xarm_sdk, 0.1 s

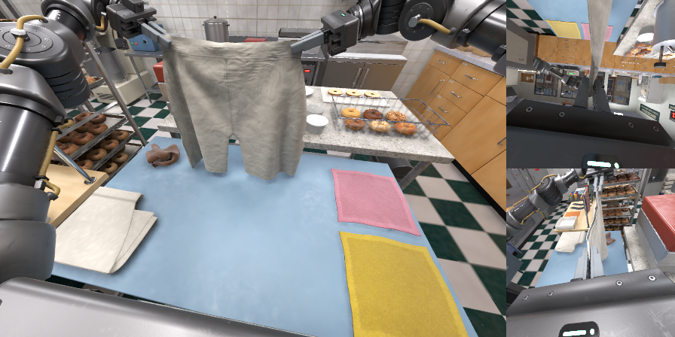R 640 -15 1329, -11 93 -34, 99 14 8, 3. L 649 321 1331, -13 -88 -47, 98 -19 9, 9. Base. Head 9 46. Camera 130 12 1418, 69 11 -72, 15 -99 0
right.set_servo_cartesian([640.3, -14.6, 1328.8, 166.2, -69.4, 111.3])
right.set_gripper_position(25)
left.set_servo_cartesian([649.3, 321.1, 1330.6, 168.6, 61.6, 68.7])
left.set_gripper_position(71)
base.move(0.0, 0.0, 0.0)
head.move(8.7, 45.8)

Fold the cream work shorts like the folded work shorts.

right.set_servo_cartesian([640.0, -14.9, 1329.2, 166.1, -69.4, 111.4])
right.set_gripper_position(0)
left.set_servo_cartesian([648.8, 321.2, 1331.1, 168.6, 61.6, 68.7])
left.set_gripper_position(1)
base.move(0.2, 0.0, 0.0)
